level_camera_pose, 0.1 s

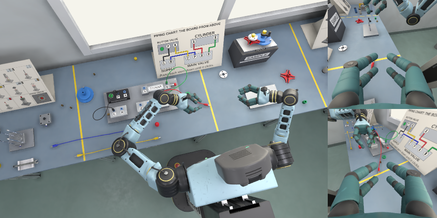R 409 1091 388, -86 46 21, 24 0 97, 18, tips 19 -17 131, 19 17 132, -19 17 131, -19 -17 131. L 185 1143 351, 87 49 -2, -3 0 -100, 18, tips 19 17 131, 19 -17 131, -19 -17 131, -19 17 131. Base. Camera 1302, 0 96 28, 100 0 0
R602773347414546521524500597018t500500500i500500500m500500500r500500500 L546786338587549498497500400018t500500500i500500500m500500500r500500500 B500500500

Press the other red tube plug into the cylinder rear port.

Rr500499500 L560792344587547488486500401018t500500499i500501500m500499500
